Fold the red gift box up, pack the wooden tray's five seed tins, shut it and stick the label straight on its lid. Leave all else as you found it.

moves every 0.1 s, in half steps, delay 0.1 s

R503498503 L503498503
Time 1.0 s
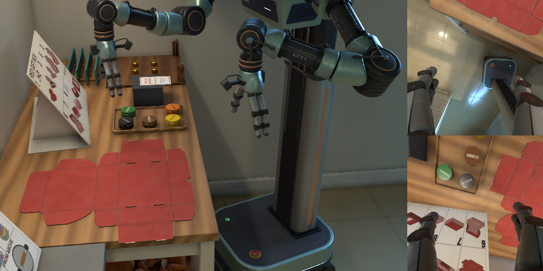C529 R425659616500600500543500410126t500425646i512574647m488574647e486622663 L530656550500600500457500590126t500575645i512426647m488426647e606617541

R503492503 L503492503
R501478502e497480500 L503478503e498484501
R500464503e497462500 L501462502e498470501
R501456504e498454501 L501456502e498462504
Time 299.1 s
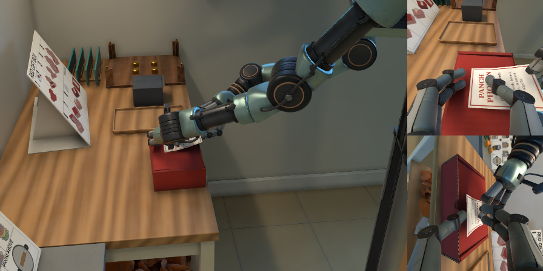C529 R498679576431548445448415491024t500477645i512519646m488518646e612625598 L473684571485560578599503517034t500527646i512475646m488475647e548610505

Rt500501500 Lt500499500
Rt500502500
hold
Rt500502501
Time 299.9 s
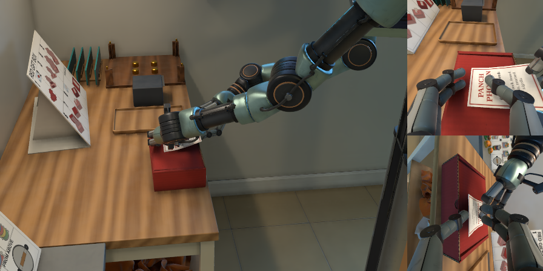C529 R497679576432548445448415491021t500480645i512519647m488518646e611625598 L473684571485560578599503517033t500526646i512475646m488475647e548610505

L506502498
R497500500 L506492498
R494500500 L503482497
R490498498500498500500 L503476500m500496500
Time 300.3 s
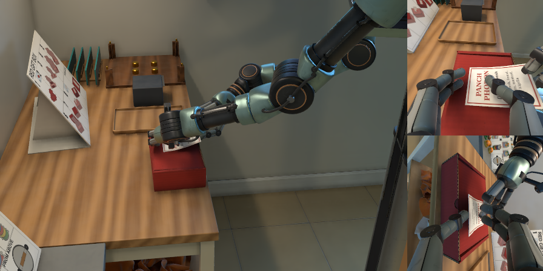C529 R497679576432548445448415491021t500480645i512519647m488518646e611625598 L473683571485561578599502517037t500526646i512475646m488469649e550611505

R487496498 L506484500m500505498
R486496499501496502500 L504490499500502500500m500508498
R486498499
R483498499500496500500 Lm500504499
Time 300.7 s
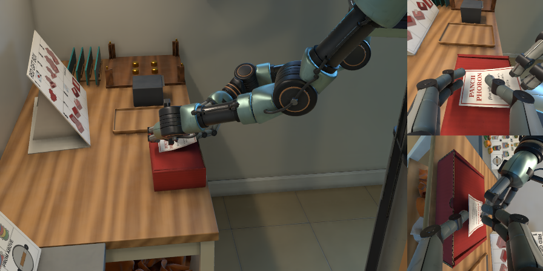C529 R493679575433548444449415489021t500480645i512519647m488518646e608625599 L473680571486561578599502516035t500526646i512475646m488472647e552612505

hold
Rt500499500
L503498500
hold
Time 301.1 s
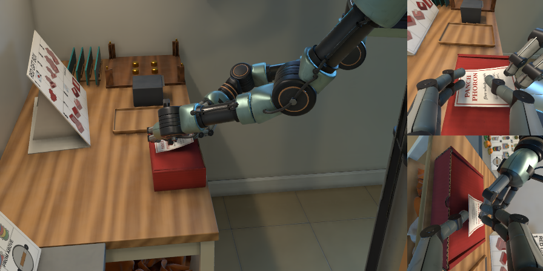C529 R491679575434548443448415489022t500480645i512519647m488518646e605625599 L473680571486561578599502516034t500526646i512475646m488475647e552612505

hold
hold
hold
hold
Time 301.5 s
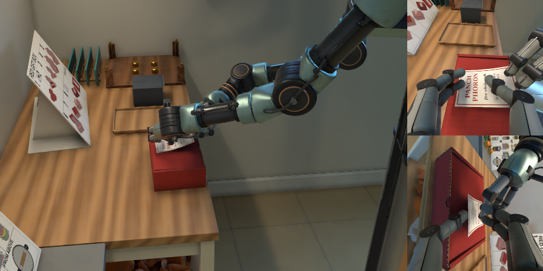C529 R492679575434548443448415489022t500479645i512519647m488518646e605625599 L473680571486561578599502516034t500526646i512475646m488475647e551612505

Rt500501500 L503496500
hold
hold
hold
hold
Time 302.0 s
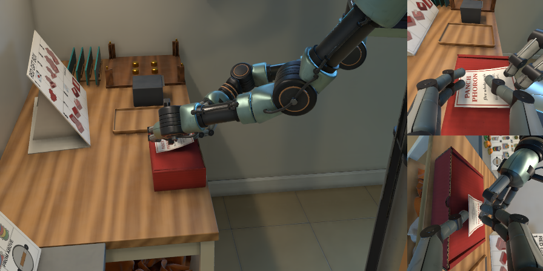C529 R492679575433548443448415489021t500480645i512519647m488518646e605625599 L473680571486561578599502516034t500526646i512475646m488475647e552612505

L507510499500500503500
L511520501
R502500499500500497500 L511522501500500503500
R502500499500502494500 L506518500500500506500
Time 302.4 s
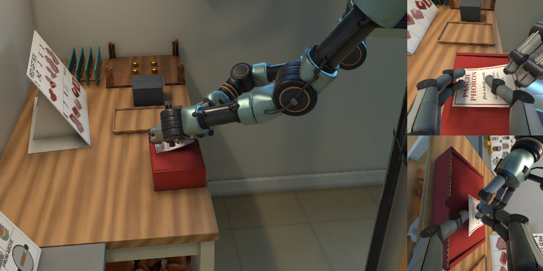C529 R491679575434548443448415489021t500480645i512519647m488518646e605625599 L474683571486561578599503516034t500526646i512475646m488475647e552612505

R499502498501502492500 L506514498497500515500
R499504498504500489500 L509516498496500519500
R499506498504500486500 L509514498496500517500m500498501
R497504500502500487500 L506514498496500511500
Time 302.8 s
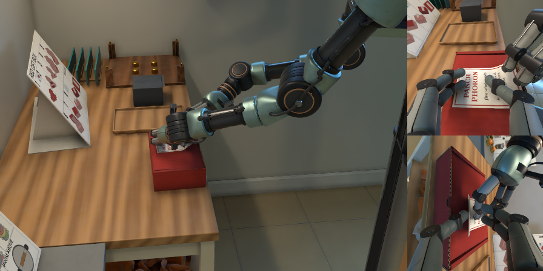C529 R491680575436553444443418488022t500479646i512519647m488518646e604625599 L474684572479560577598514516033t500526646i512475646m488477646e555614506

R497502500501500492500 L506512498t500501500m500497501
R500500500 L506510498498500501500m500497502
Lm500497502
Lm500497502
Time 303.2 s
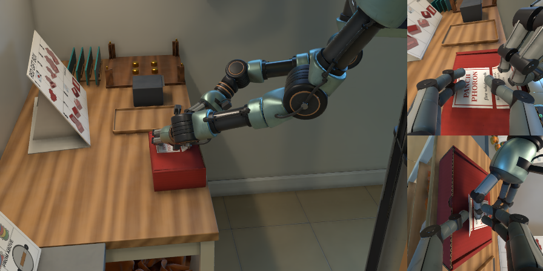C529 R491681575439557444438422488021t500480646i512519647m488518646e602625598 L475685572475559577597520516032t500525645i512475646m488476646e557615506

Lt500502500
L503510497m500496502
Lt500502501
Lt500502501
Lm500495502
R498500501
Lt500503501m500494502
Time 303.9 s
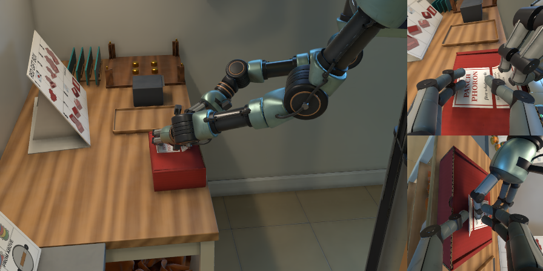C529 R491681575439557445438422487021t500480646i512519647m488518646e602625598 L475685572475559577597520516032t500525645i512475646m488477646e557615506

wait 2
R503498500 Lm500493502
R506498500
R508500501
R510500502 Lm500492502
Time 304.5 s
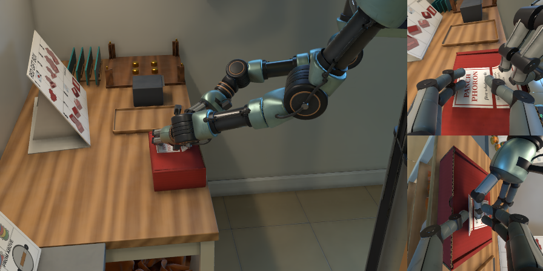C529 R491681575439557445438422487021t500480646i512519647m488518646e602625598 L475685572475559577597520516032t500526645i512475646m488477646e557615506

R510498502
R508498501 Lt500504501m500492502
hold
hold
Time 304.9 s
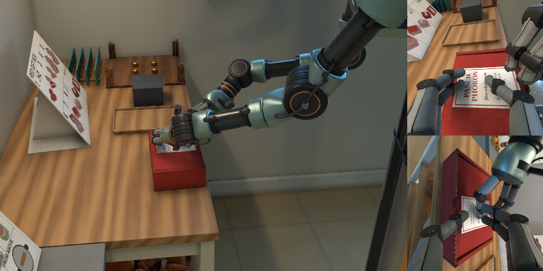C529 R493681576439557445438422488021t500480646i512519647m488518646e604625598 L475685572475559577597520516034t500526645i512475646m488474647e557615506

hold
R515490503 L505502496m500495501
R528480508 L505494496
R530472517500500503500 L510486499499508498500m500498500
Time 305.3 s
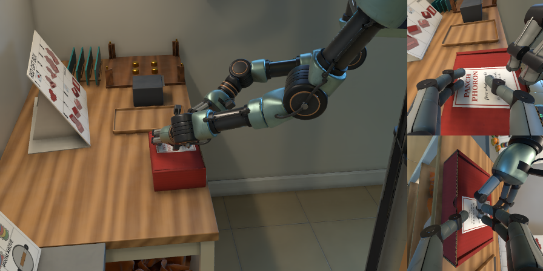C529 R494680576439557445438422488021t500480646i512519647m488518646e606625598 L475685571476559577597519516035t500526646i512475646m488472648e558615506

R523466528500502506500 L514484504502516499500m500503499
R516460541498502510500 L521488500503524500500t500498500m500505499
R508458553498502513500 L527500498504526502500t500497499m500505499
R505458559498502513500 L521510498503516500500
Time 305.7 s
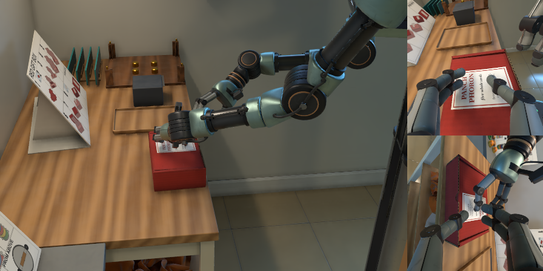C529 R499673582437554445441420489021t500480646i512519647m488518646e613625603 L478683572484559579598519506038t500529646i512475646m488472647e556615505

R504458557498502513500 L510514499
R505456556498504513500 L504514499500502500500
R507460552498504510500 L503508500
R504474533498502507500 L503508497500500500500
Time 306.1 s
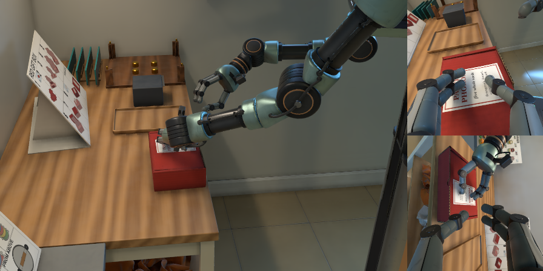C529 R500664595431548445448415491021t500480646i512519647m488518646e618624616 L480685572490558581598519498034t500526645i512475646m488475646e553613505

R499490511500500503500 L503506497
L502500499
L503492497t500501501
L506486498500502500500
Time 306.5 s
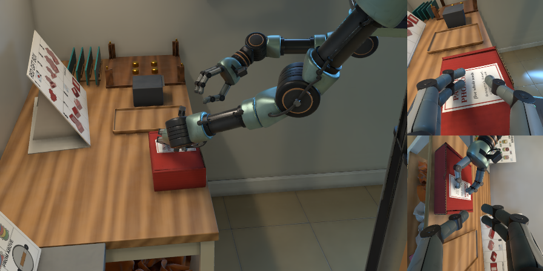C529 R500661599430545445451413492021t500480646i512519647m488518646e619623620 L480685572490558581598519498034t500526645i512475646m488475647e553613505

L508482501500504500500
L520490502500504500500
L525498502500504500500
L518508500
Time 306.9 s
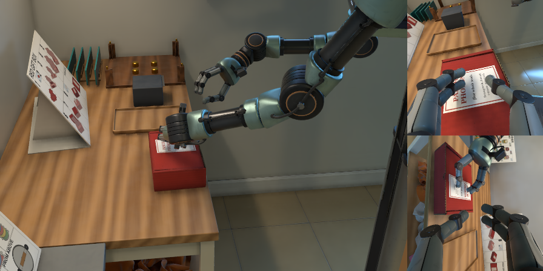C529 R500661599429545446451413492021t500480646i512519647m488518646e619623620 L482683572492558581598519496034t500527646i512475646m488475647e556615505

L507514499
L502514499
L502510499
hold
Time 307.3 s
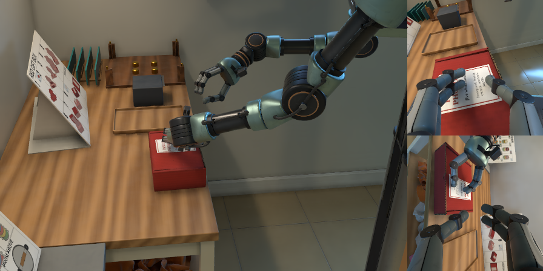C529 R500661599429545446451413492021t500480646i512519647m488518646e619623620 L484685572493558581598518495034t500527646i512475646m488475647e556615505

Lt500499499
hold
hold
Rt500496500i500504500m500504500 L503502497
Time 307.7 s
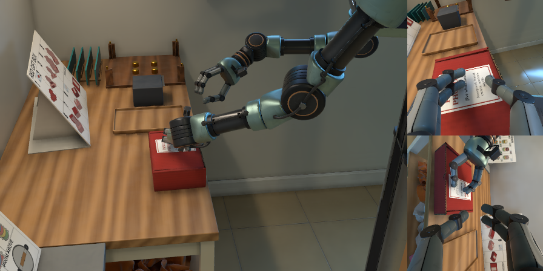C529 R500661599429545446451413492021t500480646i512519647m488518646e619623620 L484685572493557582598519495033t500526645i512475646m488475646e556615505

Rt500487500i500513500m500513500 L503500497
Rt500480500i500520500m500520500 L500498497
Rt500475500i500525500m500525500 L497498497
Rt500474500i500527500m500527500 L493496495
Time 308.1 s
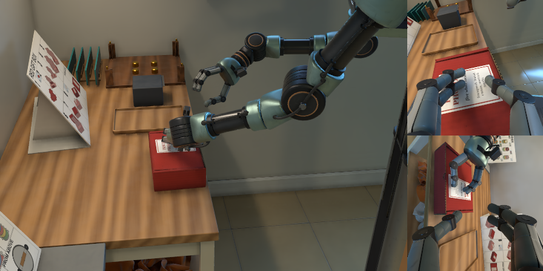C529 R500661599429545446451413492052t500465646i512534647m488533647e619623620 L484685572493558581598519495033t500526645i512475646m488476646e556615505

Rt500480500i500521500m500521500 L492494496m500499501
Rt500489499 L492486496
L493476498
L495462497
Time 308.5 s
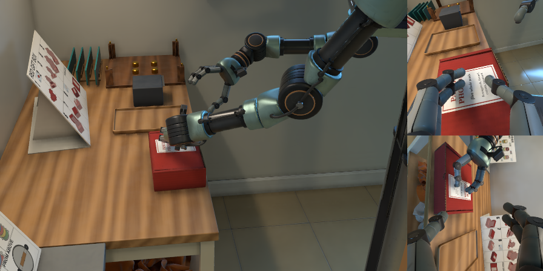C529 R500661599430545446451413492098t500442646i512557647m488557647e619623620 L482683572493558581598519495034t500526645i512475646m488475647e555614505

L493452498m500500499
L496466498
hold
hold
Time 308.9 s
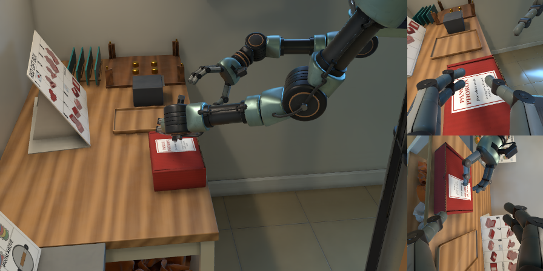C529 R500661599429545446451413492100t500441645i512558647m488558647e619623620 L480676571493558581598519495033t500526645i512475646m488475646e557615505

hold
hold
hold
R504498499
hold
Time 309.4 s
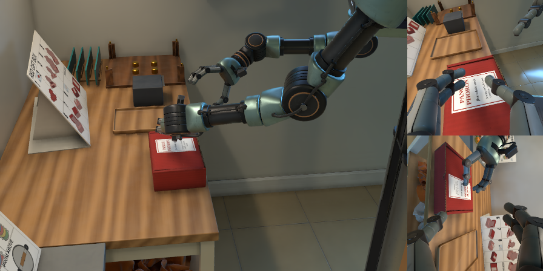C529 R500661599430545446451413492100t500441645i512558647m488558647e619623620 L480676572493558581598519495033t500526645i512475646m488475646e557615505

R503498497
hold
hold
hold
L508482478t500509500i500491500m500491500
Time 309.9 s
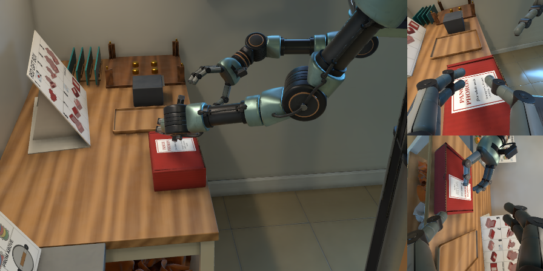C529 R500661599429545446451413492100t500441645i512558647m488558647e620623620 L480677571493558581598519495033t500526645i512475646m488475646e557615505

L516468457t500518500i500482500m500483500
L520464444498500501500t500524500i500476500m500476500
L521466438t500525500i500475500m500475500
L519466426497496500500
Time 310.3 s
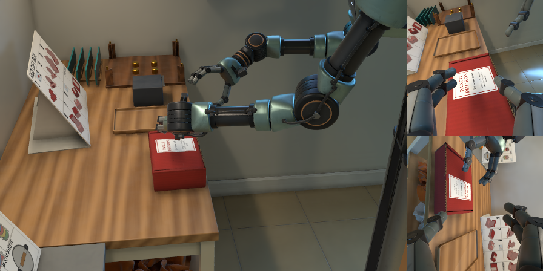C529 R500661599430545445451413492100t500441645i512558647m488558647e620623620 L483671562492559581598519495074t500546645i512455647m488455647e563619501

L520468418496494498500
L520470412496494498500
L519470408497494500500
L519468408497494500500
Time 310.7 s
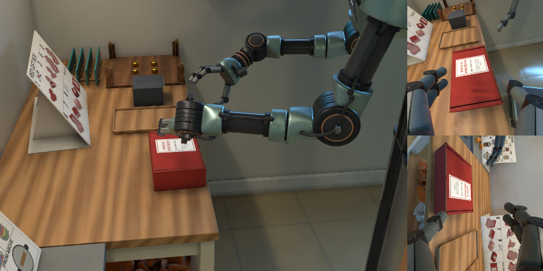C529 R500661599430545445451413492100t500441645i512558647m488558647e620623620 L487664544489561578598518499098t500558645i512443647m488443647e571623489

L520472418497496500500
L513482447
L506492482500498500500
hold
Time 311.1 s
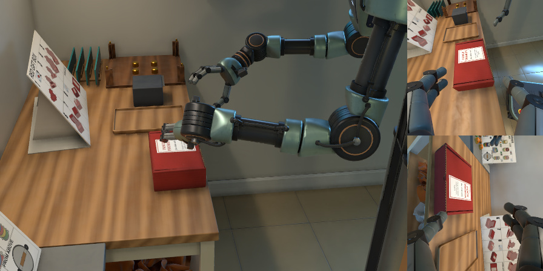C529 R500661598430545446451413492100t500441645i512558647m488558647e619623620 L490659530487562577598518502099t500559645i512443647m488443647e577623475

hold
hold
hold
hold
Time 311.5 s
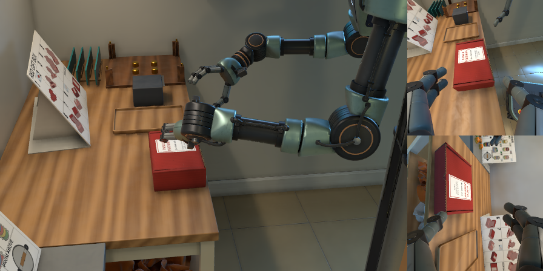C529 R500661599430545446451413492100t500441645i512558647m488558647e619623620 L490659531487563577598518502099t500559645i512443647m488443647e577623475

hold
hold
hold
hold
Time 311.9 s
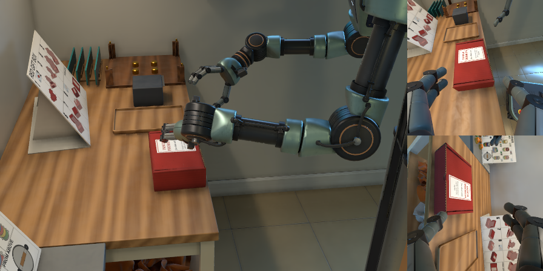C529 R500661599430545446451413492100t500441645i512558647m488558647e619623620 L490659530487562577598518502099t500559645i512443647m488443647e577623475

hold
hold
hold
hold
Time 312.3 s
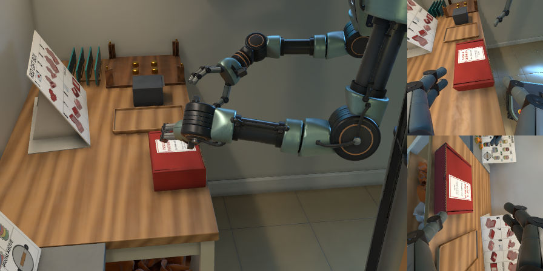C529 R500661599430545446451413492100t500441645i512558647m488558647e619623620 L490659530487562577598518502099t500559645i512443647m488443647e577623475

done
